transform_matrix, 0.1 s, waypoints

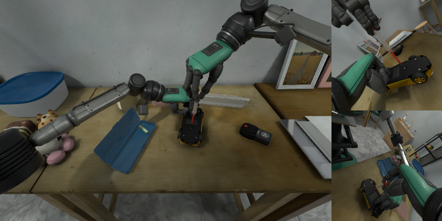R 554 -53 178, -1 8 -100, -45 89 8, 3, tips 15 38 124, 24 56 125, 6 56 125, -10 43 56, -22 42 51. L 613 -48 51, 7 -47 -88, -8 88 -47, 0, tips 21 -44 80, 17 -50 125, 6 -44 74, -10 -40 66, -22 -38 60. Base. Head 5 25. Camera 222 7 417, 74 7 -67, 8 -100 -2
right matrix: -0.891 -0.453 -0.014 0.554 -0.453 0.888 0.081 -0.053 -0.024 0.078 -0.997 0.178; gripper: 0.003; thumb: 0.015 0.038 0.124; index: 0.024 0.056 0.125; middle: 0.006 0.056 0.125; ring: -0.010 0.043 0.056; little: -0.022 0.042 0.051
left matrix: -0.994 -0.085 0.069 0.613 -0.107 0.877 -0.469 -0.048 -0.021 -0.473 -0.881 0.051; gripper: 0.000; thumb: 0.021 -0.044 0.080; index: 0.017 -0.050 0.125; middle: 0.006 -0.044 0.074; ring: -0.010 -0.040 0.066; little: -0.022 -0.038 0.060
base: 0.000 0.000 0.000
head: 0.081 0.429

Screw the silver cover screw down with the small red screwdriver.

right matrix: -0.865 -0.502 -0.006 0.554 -0.502 0.865 0.020 -0.045 -0.005 0.020 -1.000 0.176; gripper: 0.000; thumb: 0.016 0.049 0.121; index: 0.022 0.049 0.122; middle: 0.006 0.052 0.123; ring: -0.011 0.042 0.056; little: -0.021 0.041 0.052
left matrix: -0.994 -0.085 0.068 0.614 -0.107 0.885 -0.453 -0.048 -0.022 -0.457 -0.889 0.049; index: 0.017 -0.053 0.125; ring: -0.010 -0.040 0.067
head: 0.078 0.429
